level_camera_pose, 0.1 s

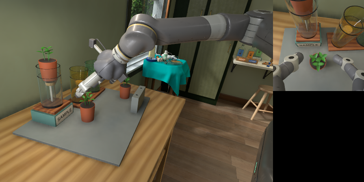R -146 266 566, -61 76 22, 34 0 94, 70, tips 0 -48 176, 30 124 157, 0 45 178, -30 124 157. Camera 413, 4 42 91, 99 -10 0
R463566392439576522534500594070t500500500i500500500m500500500r500500500

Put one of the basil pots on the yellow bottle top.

R463569391439576522534500594071
